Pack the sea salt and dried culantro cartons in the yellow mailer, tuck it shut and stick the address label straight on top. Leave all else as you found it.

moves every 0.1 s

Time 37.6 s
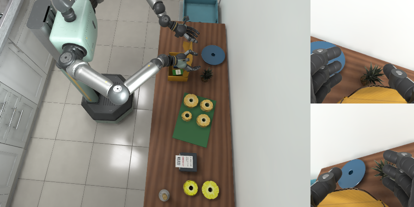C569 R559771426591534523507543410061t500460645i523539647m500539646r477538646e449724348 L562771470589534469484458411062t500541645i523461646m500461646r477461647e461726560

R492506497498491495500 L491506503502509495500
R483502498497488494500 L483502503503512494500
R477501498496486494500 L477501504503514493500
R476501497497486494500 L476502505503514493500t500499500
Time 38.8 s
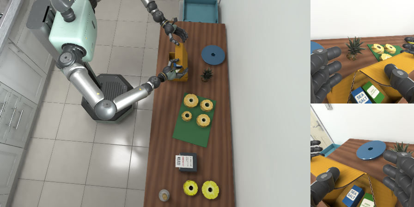C569 R536782424574524563558525423065t500457645i523539647m500539646r477540647e433732331 L540783474567523430435475429064t500542645i523461646m500461646r477461647e448733579

R495519499492498504500 L495520502509502503500t500493500
R496515502492502505500t500505499 L495516499509498504500
R497510504493506505500t500505499 L497512496507495505500
R499506508499506507500t500505499 L498508493502494507500
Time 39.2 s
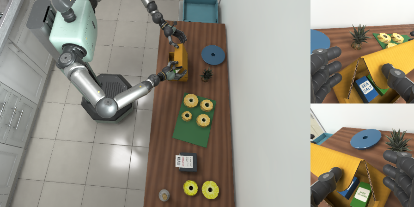C569 R535788425574535558553522418061t500461645i523539647m500539646r477539647e435729333 L539789473568534435439477424059t500538645i523461646m500461646r477461647e449731577

R500503511505504508500 L498505489497495509500
R501501512508502509500 L499504487493498510500
R501500512510500509500t500499500 L500503487491500510500t500501500
R500500510509500507500 L500502490493500508500t500503500
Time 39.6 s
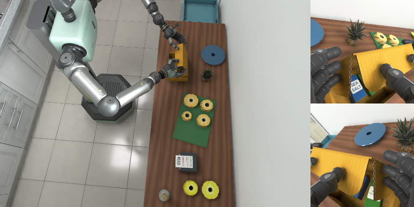C569 R536789430571537560547539421058t500463644i523539647m500539646r477540647e437730335 L538789469564536433445461426057t500536645i523461646m500461646r477460646e451731575

R501500506506500504500t500498500r500498499 L500502492495500506500t500504500
R500500504t500497500 L500502494t500504500r500501500
R500501503501499501500t500497501 Lt500504500r500502500
Rt500497501 Lt500504501m500501501
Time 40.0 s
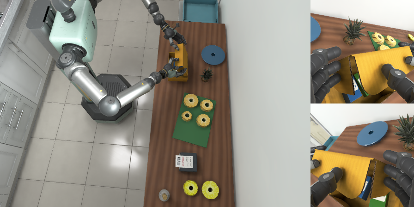C569 R536789430570537562546543422062t500461645i523539647m500540646r477540646e438731335 L539789468563537432446457427061t500539644i523461646m500460646r477460646e452732574

R499500502t500497501m500498501r500497500 Lt500504501
Lt500504501r500502501
Rr500497501
R499501502499499500500 L499502496501502501500
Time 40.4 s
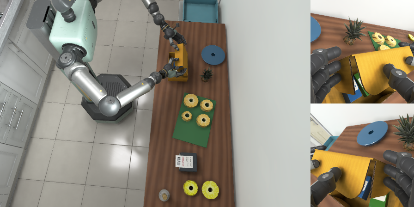C569 R536789430570537562546543422063t500459645i523539647m500540647r477540646e438730335 L539789468564537432447457427063t500541645i523461646m500461647r477461647e452732574

R499502503496497500500 L499503496504503501500
R498504504492496501500r500497500 L497505494508503500500
R496505505489497501500 L495506493512503500500
R493508507486499500500 L493509492515502500500
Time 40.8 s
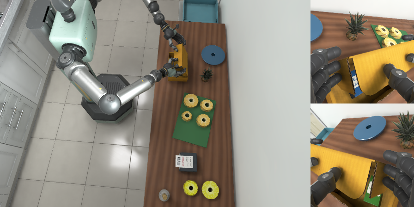C569 R535791431567546558548533418063t500459645i523539647m500540647r477539647e439727337 L537791468561546436444468424064t500541645i523461646m500460646r477461647e453728573

R491510509484501500500 L491511490516500499500
R489512509485502497500 L489513491515498496500r500502499
R488515508487503494500m500496501e512494513 L488515491513497493500m500504500e511493483
R487517507489503492500 L487518493510497491500m500506500e510503487
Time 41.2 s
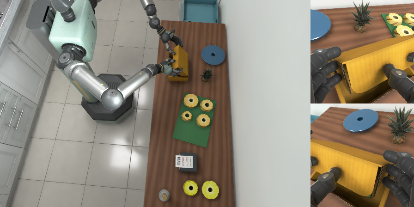C569 R530796433573552544545512411067t500459645i523539647m500543647r477538647e443723341 L533796466568552449446489417067t500541645i523461646m500456646r477461647e456724567

R487518506490503490500t500500499m500493500 L487519493508496489500e510511488
R487518505492503490500 L487519495507496490500m500509501r500501500
R488517505493504492500t500502500i500499500m500498500 L488517495507496492500t500498500i500501500m500503500r500502500
R490513504494503494500t500505500i500497500m500497500r500497500 L490514496505497494500t500494499i500503500m500504500r500503500
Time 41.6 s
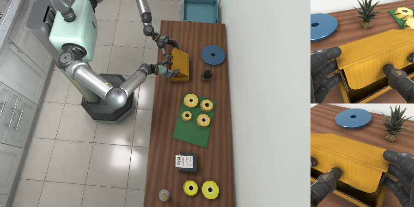C569 R526803434581548534541497409067t500460644i523539647m500545647r477538647e446727345 L528803466577548457450504414067t500541645i523461646m500456647r477461646e459728564

R493508503496502496500 L494509496503498496500
Rt500505500i500497500 L497504497m500505500
Rm500494500r500496500 Lt500496500i500502500m500506500r500504500
R499499501t500502500i500499500m500495499 Li500501500m500506500
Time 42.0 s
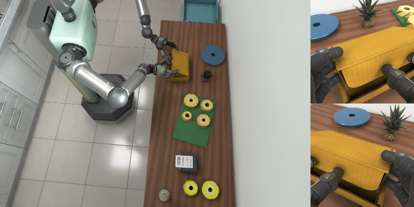C569 R525805434583546531539492408067t500462645i523536647m500546647r477539647e448728346 L527805465579546460451508413067t500538644i523464646m500454647r477461647e460730562

Rt500501500r500497499 Lt500498500m500505500r500503500
Ri500501500m500496499 Lt500499500i500499500
R499500502499500500500t500499500m500496500 L499501498501499501500m500504500r500502500
R498502502498501502500r500498500 L498503498503499502500t500500501
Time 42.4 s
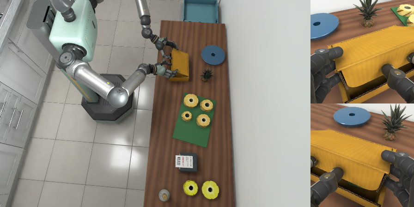C569 R524806434583547531539492408067t500462645i523536647m500547647r477538647e448729346 L527806465579548461452508413067t500538644i523464646m500454647r477461647e461730562

R497505502496502504500i500501500 L497506497505498504500i500499500
R496508503493503506500m500496500 L496509497507497506500t500501500
R496508503493503507500 L497509498508496506500
R497505502494503506500 L498507498506497505500m500504500r500502500
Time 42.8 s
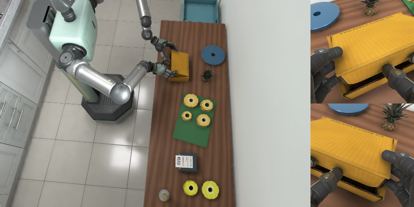C569 R523809435579556524537488408068t500462645i523537647m500547647r477539647e451727350 L525809465576556468454513412068t500539645i523463646m500454647r477461647e463729557

R498502502496502503500t500499500m500496500 L498504499504498503500i500499500
R499500502i500501500 Lt500499500m500505500
R499499501 Lt500498500i500500501
Li500501500r500503499
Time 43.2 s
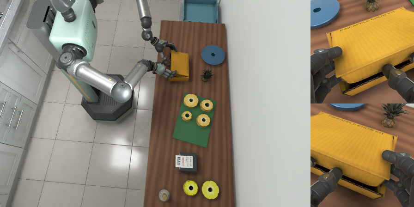C569 R523810435578559521535486408069t500461645i523537647m500547647r477539647e452727352 L525811465575559471454515412068t500540644i523462646m500454647r477461647e464728555

Rt500502500i500499500m500495500 Lt500497500
R499498501500500500500r500497500
R499498501500499502500t500503500 L499499499500500502500t500498500r500502500
R498498501500497504500t500502500 L498498500500502505500
R497497500502494508500 L497497500499505508500i500499500
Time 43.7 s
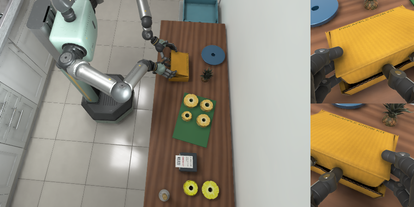C569 R523810435576561522538487408068t500461645i523537647m500547647r477539647e452726352 L525811465573562470452513413068t500539645i523464646m500454647r477462647e464728556

R496496500503492511500t500501500 L496497501498507511500t500499500r500502500
R496495499506493512500i500501500m500495500 L496496501494506512500
R497495499510496511500t500497500i500502500m500491500r500501499 L497495501491504512500t500502500i500498500m500508500r500499500
R498495499514498510500m500489500 L498495501487503512500m500510500
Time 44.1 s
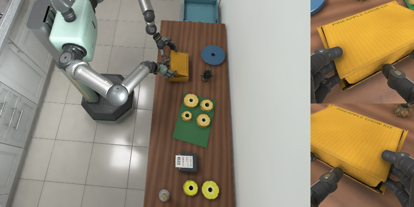C569 R521809434563570535547502412068t500462645i523537647m500547646r477539647e447724346 L523809466559570459444498417068t500539645i523463646m500453647r477461647e460726561

R499495500514499508500i500502500m500488500 L499495501487501510500m500511500
R499497501m500487500 Lm500512500
Rm500486500 Lm500513500
R499499500500500500500m500485499 L499499500500500500500m500513499
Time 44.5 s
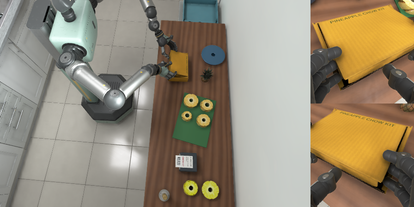C569 R521808433558569543546516413068t500460645i523539647m500545647r477539646e444726342 L524808466553570451445485418067t500540645i523462646m500455647r477460647e458727566

Rm500485499 Lm500514499r500501500
Rm500485499 Lm500514499
hold
Rm500486499 Lm500514499
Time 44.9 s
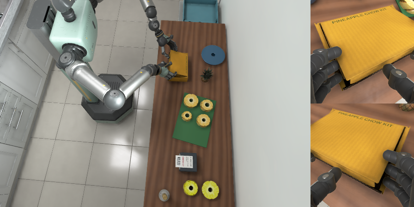C569 R521808433558570543546516412064t500460645i523539647m500541646r477539646e444726342 L524808467553570452445485418064t500540645i523462646m500458647r477461647e458727566

hold
R499498504m500486499r500500501 L498499497499501500500m500514499
R499497506502498500500 L497498495497501501500
R499496507505498502500m500486499 L496497494494501503500m500515498
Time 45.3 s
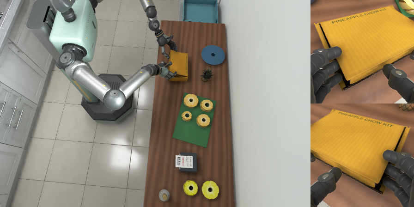C569 R521808433557570543546517413064t500460645i523539647m500541647r477540647e444726342 L524808467552570451445483418064t500540645i523462646m500459647r477461647e457727567

R500495506510501506500 L498496494490499506500
R501494505513504508500m500485499r500499500 L500495496488496510500
R502494504513506509500m500484499 L502495497488494511500m500516498
R503494504511508510500 L502495496490492511500m500517498
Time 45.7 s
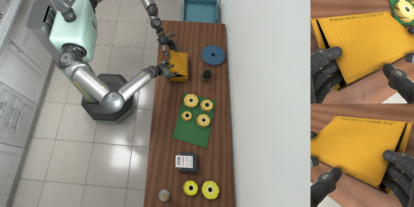C569 R522806433553568551538535414064t500460645i523538646m500541647r477539647e442728340 L524806466547568444453465419064t500540645i523463646m500459646r477461647e456730569

R504496504507510509500m500484498 L503497496494489509500i500498501
R504498505502512507500m500484498 L503498495498487508500i500497501
R504499506497515506500i500503500m500483498 L503500494503485506500i500495501
R504500505494515505500i500505501 L503501495507486505500i500493501m500517498
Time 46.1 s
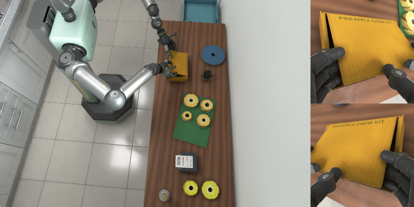C569 R523805434553572545520542411063t500460645i523535646m500540647r477539647e445726344 L526806466548571449471458414063t500540645i523466646m500460646r477461647e458728565

R505501501491513503500i500507501 L504502499510487503500i500491501
R505503496489510501500i500509501 L505504504512489501500i500489501
R505505492487505499500i500511501 L505506508513494499500i500487501m500515498
R504508491485501498500i500504500m500490498 L504510510514499497500
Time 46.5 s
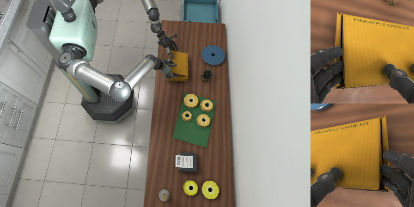C569 R525807432556579526502529404057t500458645i523539647m500533646r477539647e452722353 L528807467553579469488471405058t500542645i523462647m500466646r477461647e464724555

R502512493486496498500i500499500m500494499e510494519 L503513508513504496500i500499500m500508499
R500515496489492498500i500497500m500502501 L501516505511507497500i500504500m500502500
R500514497492492498500t500502501m500511502 L499515502508508498500t500497501m500493501
R499512499495494498500m500512502 L499513501506506498500m500488502e503502493
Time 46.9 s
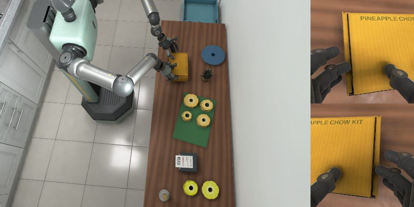C569 R527813430557581515511511401053t500458645i523540647m500529646r477539647e455721358 L529813470555581479479489403049t500542645i523459647m500476644r477461647e466724550

R499509500 L498511501m500485503
R499506500t500502500m500505500 L499511501t500499500m500482503
Rt500502500 Lt500501500m500480504
Lm500478504
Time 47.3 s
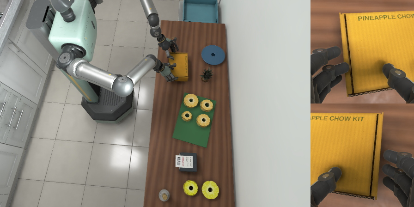C569 R526815429558580516514509401062t500459645i523540647m500538647r477539647e455723358 L529814469557580480476492403049t500540645i523460647m500473643r477461647e466723548

R500498499 L499507503t500501500m500476504
R500492498 L500501503499500502500m500473504
R500482496500501500500 L501492504m500471504
R499476491501502499500t500500499 L503482504497500503500m500484501
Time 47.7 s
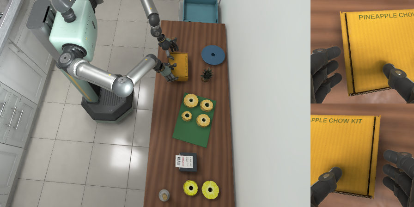C569 R527812428557581515513509401061t500460645i523540647m500539647r477539647e454721357 L529813470555581480476492403072t500541645i523460647m500451648r477461647e466723549

R496478479504504498500 L504474502495500505500m500507499
R494485466507506498500t500499500 L507477501494500508500m500513499
R495493454510509497500t500499500 L513483500493501511500m500511499
R496499448512511497500 L516487500491501513500m500506500
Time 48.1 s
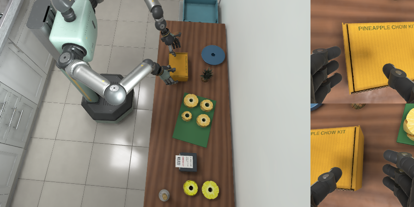C569 R525805415562577517505518402062t500460645i523540647m500539647r477539647e444720343 L533804471545585473477481404065t500541645i523460647m500458647r477461647e464719552

R495501446512511497500e458515456 L518489501490501514500m500503500
R494499446512511496500e457515461 L517489501490501515500
R494498448513511496500e455514466 L516489502490501515500
R495499448513512496500 L516489502490501514500
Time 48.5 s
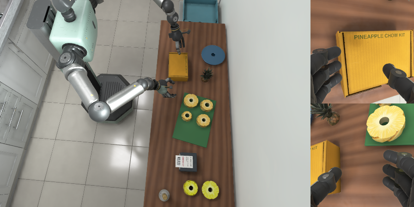C569 R523805391569570520490536407062t500459645i523540647m500539647r477539647e424727325 L540800471525588459482463409062t500541645i523460647m500461647r477461647e466720549

R495499448513512496500 L517489502490502514500
R495499447513512496500 L517490502490501514500
R495500447513512496500 L515491501491501513500
R495499449513512496500 L512492501493501511500
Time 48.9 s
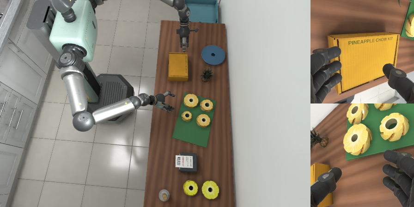C569 R521805368576562520477554419062t500459645i523540647m500539647r477539647e405733316 L547796471506584447489448415062t500541645i523460647m500461647r477461647e470722536

R494499447514512496500 L509493501495500508500
R494499449513512496500 L504495501497500504500
R495498448513513495500 L500497502
R495498450513512495500
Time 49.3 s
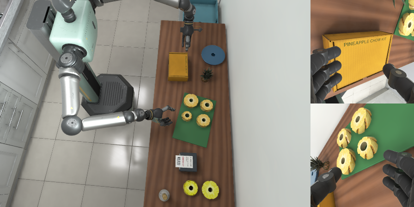C569 R519805345583553517467571438062t500459645i523540647m500539647r477539647e391737313 L550794470499582443493443418062t500541645i523460647m500461647r477461647e472724525

R495499449513512496500
R495499449513512496500
R495499448513512496500
R495499448513512496500
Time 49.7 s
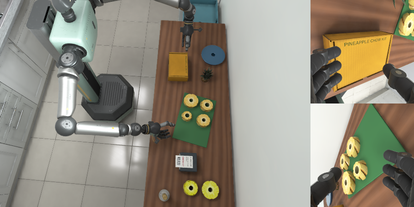C569 R517805321589545511463584460062t500459645i523540647m500539647r477539647e384738313 L550794470499582443493443418062t500541645i523460647m500461647r477461647e472724525

R495498450512512496500
R495498449512512496500
R495498449512511496500
R496498450511511496500
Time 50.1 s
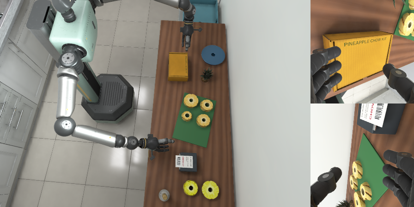C569 R515804299592538503463591483062t500459645i523540647m500539647r477539647e383739313 L550794470499582443493443418062t500541645i523460647m500461647r477461647e472724525

R496498452510510497500
R496498460509508497500
R497498473506506498500
R498498484503504499500
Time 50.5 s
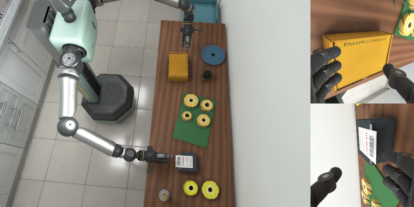C569 R514804280594534497466594500062t500459645i523540647m500539647r477539647e386740313 L550794470499582443493443418062t500541645i523460647m500461647r477461647e472724525

R498498494501502499500
hold
R499498501
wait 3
R500498502
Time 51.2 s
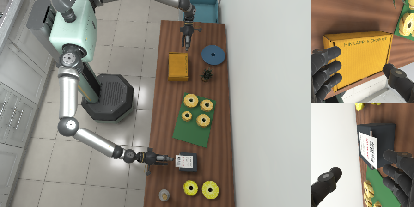C569 R513804278594534496466594502062t500459645i523540647m500539647r477539647e386740313 L550794470499582443493443418062t500541645i523460647m500461647r477461647e472724525

hold
hold
R500500502t500501500m500499500
R502502502t500504500i500496500m500496500r500496500
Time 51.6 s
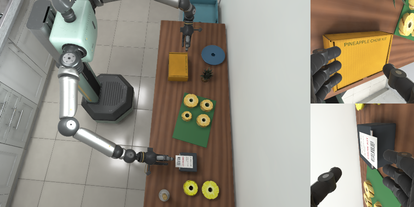C569 R514804279594534496466594502062t500459645i523540647m500539647r477539647e387740313 L550794470499582443493443418062t500541645i523460647m500461647r477461647e472724525

R504506501t500508500i500492500m500492500r500492500e516501501
R506510500t500511500i500489500m500490500r500489500
R508511500t500501500i500499500m500499500r500499500
R508515500t500505499i500497499m500497499r500497499
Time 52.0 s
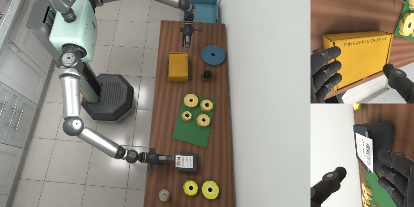C569 R517809279594534496466594502046t500467645i523531647m500531647r477531647e393741314 L550794470499582443493443418062t500541645i523460647m500461647r477461647e472724525

R510512500t500501500i500498500m500498500r500498500
R512510500t500505500i500495500m500495500r500495500 L497499502
R513506500t500504500i500495500m500495500r500495500
R513503501t500502500i500499500m500499500r500499500
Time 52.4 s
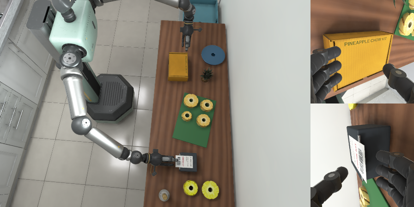C569 R522814278594534496466594502042t500469645i523529647m500528647r477529647e402745316 L550794471499582443493443418062t500541645i523460647m500461647r477461647e472723526

R512501501t500507498i500496499m500496499r500496499
R510501501t500501500i500499500m500499500r500499500 L498499501
R507500501t500505499i500497499m500497499r500497499
R504498501t500499501i500500501m500501500r500500501
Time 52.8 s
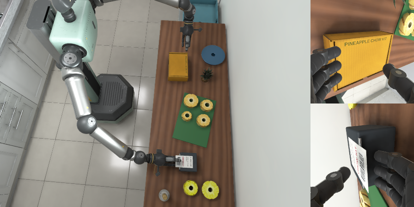C569 R527815278594534496466594502035t500473644i523526646m500526646r477526646e407747318 L550794471499582443493443418062t500541645i523460647m500461647r477461647e472723526

hold
Rm500501501
R499498501
Rr500500499
Rt500507500i500495500m500495500r500495500
Rt500509499i500496501m500492498r500496501
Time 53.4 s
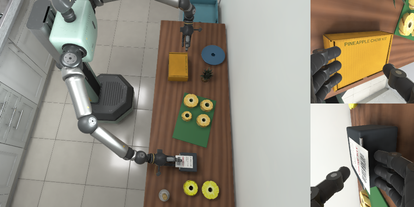C569 R528815278594534495466594502035t500473645i523526647m500525647r477525647e407747318 L550794471499582443493443418062t500541645i523460647m500461647r477461647e472723526

Rt500510499i500496501m500492498
Rt500510498i500496500m500492498r500496500
Rt500509498i500494499m500492497r500494499
Rt500509498i500494499m500493497r500494499
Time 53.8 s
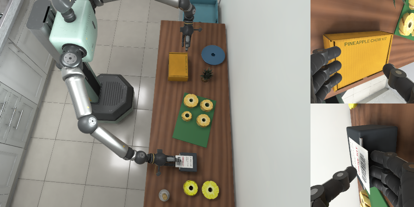C569 R528815278594534495466594502016t500483644i523521648m500517645r477521648e407747318 L550794471499582443493443418062t500541645i523460647m500461647r477461647e472723526

Rt500509498i500495499m500493498r500495499
Rt500508498i500495499m500495499r500495499
Rt500508498m500495499
Rt500508498i500497500m500495499
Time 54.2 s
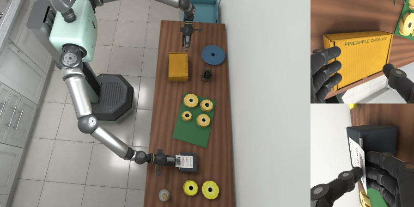C569 R528815278594534495466594502000t500493642i523515646m500509643r477514646e407747318 L550794471499582443493443418062t500541645i523460647m500461647r477461647e472723526

Rt500508498m500495498
Rt500507499m500494498
Rt500507499
Rt500508498 Lt500498500i500502500m500502500r500502500
